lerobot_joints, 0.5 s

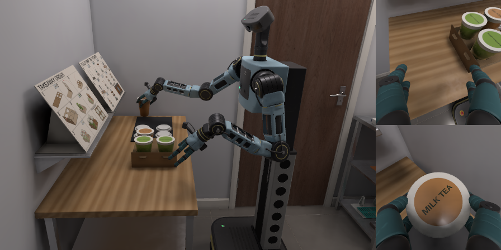R joints 41 22 3 57 -10 -61 125, 664 -530 124, 50 -49 -71, -70 -71 0, 77, tips 18 -46 131, 19 47 131, -19 42 132, -19 -42 132. L joints -14 11 20 133 37 -81 67, 450 291 150, 67 -24 -71, -34 -94 0, 112, tips 19 66 131, 19 -66 131, -19 -66 131, -19 66 131. Torso joints 793. Base. Camera 488 1390 717, -6 -93 -37, -100 6 2
{"right_j1.pos": 40.7, "right_j2.pos": 21.6, "right_j3.pos": 3.0, "right_j4.pos": 56.9, "right_j5.pos": -9.6, "right_j6.pos": -61.4, "right_j7.pos": 124.5, "right_grip.pos": 69, "right_thumb_x.pos": 18.5, "right_thumb_y.pos": -45.9, "right_thumb_z.pos": 130.6, "right_index_x.pos": 18.6, "right_index_y.pos": 46.9, "right_index_z.pos": 131.1, "right_middle_x.pos": -18.6, "right_middle_y.pos": 41.7, "right_middle_z.pos": 132.0, "right_ring_x.pos": -18.6, "right_ring_y.pos": -41.6, "right_ring_z.pos": 132.2, "left_j1.pos": -14.0, "left_j2.pos": 11.5, "left_j3.pos": 20.3, "left_j4.pos": 133.2, "left_j5.pos": 37.5, "left_j6.pos": -81.0, "left_j7.pos": 66.6, "left_grip.pos": 100, "left_thumb_x.pos": 18.7, "left_thumb_y.pos": 66.1, "left_thumb_z.pos": 131.2, "left_index_x.pos": 18.6, "left_index_y.pos": -66.3, "left_index_z.pos": 131.1, "left_middle_x.pos": -18.6, "left_middle_y.pos": -66.3, "left_middle_z.pos": 131.2, "left_ring_x.pos": -18.6, "left_ring_y.pos": 66.1, "left_ring_z.pos": 131.2, "t1.pos": 793.4, "forward.pos": 0.0, "left.pos": 0.0, "turn_left.pos": 0.0}

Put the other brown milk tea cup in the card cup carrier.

{"right_j1.pos": 27.4, "right_j2.pos": 21.6, "right_j3.pos": 2.2, "right_j4.pos": 89.5, "right_j5.pos": 2.7, "right_j6.pos": -76.2, "right_j7.pos": 112.4, "right_grip.pos": 55, "right_thumb_x.pos": 18.5, "right_thumb_y.pos": -19.5, "right_thumb_z.pos": 127.9, "right_index_x.pos": 18.6, "right_index_y.pos": 5.8, "right_index_z.pos": 125.3, "right_middle_x.pos": -18.6, "right_middle_y.pos": 6.9, "right_middle_z.pos": 125.2, "right_ring_x.pos": -18.6, "right_ring_y.pos": -7.0, "right_ring_z.pos": 125.4, "left_j1.pos": -14.0, "left_j2.pos": 11.5, "left_j3.pos": 20.3, "left_j4.pos": 133.2, "left_j5.pos": 37.6, "left_j6.pos": -81.1, "left_j7.pos": 66.6, "left_grip.pos": 100, "left_thumb_x.pos": 18.6, "left_thumb_y.pos": 65.9, "left_thumb_z.pos": 131.5, "left_index_x.pos": 18.6, "left_index_y.pos": -66.4, "left_index_z.pos": 130.8, "left_middle_x.pos": -18.6, "left_middle_y.pos": -66.1, "left_middle_z.pos": 130.7, "left_ring_x.pos": -18.6, "left_ring_y.pos": 66.0, "left_ring_z.pos": 130.6, "t1.pos": 793.2, "forward.pos": 0.0, "left.pos": -0.1, "turn_left.pos": 0.0}
